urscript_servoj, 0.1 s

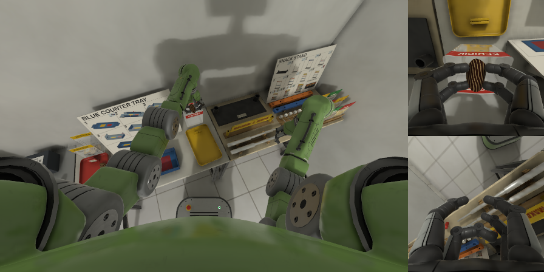R joints 30 -23 81 47 50 -134 -56, 429 -400 160, 0 0 -100, 26 97 0, 26, tips 18 -21 146, 18 22 146, -18 17 145, -18 22 97. L joints -13 41 28 18 34 -106 -24, 651 67 121, 0 0 -100, -34 94 0, 24, tips 19 21 130, 18 -19 129, -18 -19 130, -18 20 130. Torso joints 772. Base. Head 0 62. Camera 99 -1 819, 47 0 -88, 0 -100 0
servoj([0.5289, -0.3968, 1.4197, 0.8181, 0.8678, -2.3337, -0.9706]) # right
rq_move(202) # right
set_thumb([0.018, -0.021, 0.146]) # right
set_index([0.018, 0.022, 0.146]) # right
set_middle([-0.018, 0.017, 0.145]) # right
set_ring([-0.018, 0.022, 0.097]) # right
servoj([-0.2244, 0.7181, 0.4847, 0.3219, 0.5850, -1.8465, -0.4160]) # left
rq_move(206) # left
set_thumb([0.019, 0.021, 0.130]) # left
set_index([0.018, -0.019, 0.129]) # left
set_middle([-0.018, -0.019, 0.130]) # left
set_ring([-0.018, 0.020, 0.130]) # left
set_torso([0.772])
set_base([0.000, 0.000, 0.0000])
set_head([0.0010, 1.0791])

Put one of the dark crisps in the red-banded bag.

rq_move(201) # right
set_thumb([0.018, -0.020, 0.146]) # right
set_index([0.018, 0.021, 0.147]) # right
set_middle([-0.017, 0.016, 0.144]) # right
rq_move(236) # left
set_thumb([0.019, 0.018, 0.128]) # left
set_index([0.018, -0.017, 0.129]) # left
set_middle([-0.018, -0.015, 0.128]) # left
set_ring([-0.018, 0.016, 0.128]) # left
set_base([0.000, 0.000, -0.0001])
